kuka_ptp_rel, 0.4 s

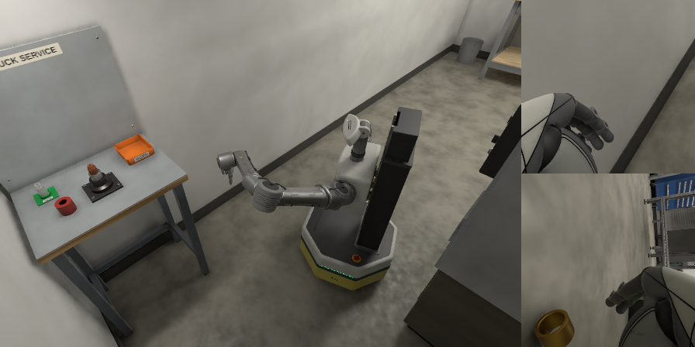R joints 8 72 -119 79 -76 34 -55, -181 -495 91, -42 56 -71, -80 -60 0, 98, tips 10 -5 134, 25 109 136, 7 109 135, -11 43 72. L joints 114 74 -106 107 117 -41 -2, 655 228 644, -1 0 -100, -66 75 1, 67, tips 12 -9 134, 25 -92 135, 7 -93 136, -11 -92 132. Torso joints 213. Base. Camera -33 1194 1751, 34 -65 -68, -90 -42 -4

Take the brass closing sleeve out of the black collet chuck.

R: PTP_REL {A1 -3.17, A2 -6.31, A3 3.38, A4 -10.73, A5 5.02, A6 2.35, A7 -6.48}
R: GRIP(65.2)
R: SET_thumb({thumb_x 2.9, thumb_y 13.5, thumb_z 0.2})
R: SET_index({index_x -0.1, index_y -14.0, index_z 0.3})
R: SET_middle({middle_x -0.1, middle_y -14.2, middle_z -0.1})
L: PTP_REL {A1 -0.09, A2 -0.12, A3 0.03, A4 -0.13, A5 0.00, A6 0.03, A7 -0.03}
